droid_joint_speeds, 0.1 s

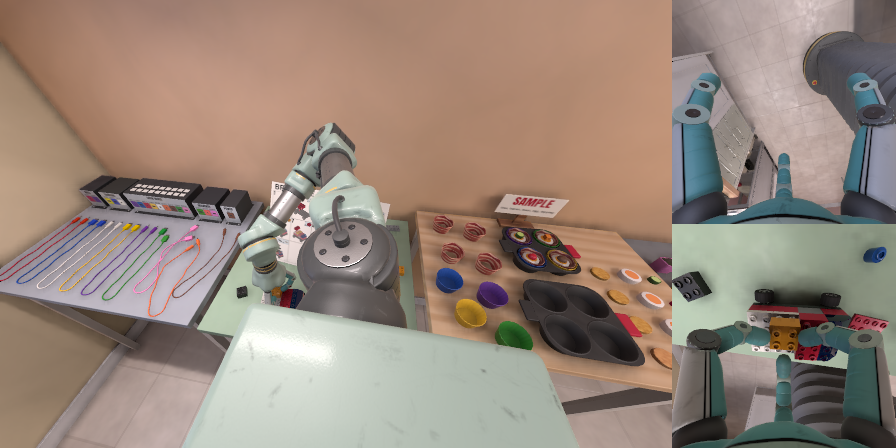R joints 77 79 -121 128 -142 68 61, 278 -379 83, 2 2 -100, -94 33 -1, 32, tips 0 -25 133, 22 14 133, -18 10 132. L joints 128 86 -94 130 -127 150 -88, 270 408 429, 0 0 -100, 25 -97 0, 142, tips 0 82 147, 71 -41 147, -71 -41 147. Torso joints 467. Base. Head -80 45. Camera 37 -80 725, 12 -70 -71, -98 -17 0

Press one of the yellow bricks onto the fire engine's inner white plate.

[-0.02, -0.01, 0.00, -0.02, -0.01, -0.02, 0.01, 0.80, 0.000, 0.000, 0.000, 0.000, 0.000, 0.000, 0.000, 0.000, 0.000, 0.00, 0.00, 0.00, 0.00, 0.00, 0.00, 0.00, 0.00, 0.000, 0.000, 0.000, 0.000, 0.000, 0.000, 0.000, 0.000, 0.000, 0.000, 0.000, 0.000, 0.00, 0.00, 0.00]
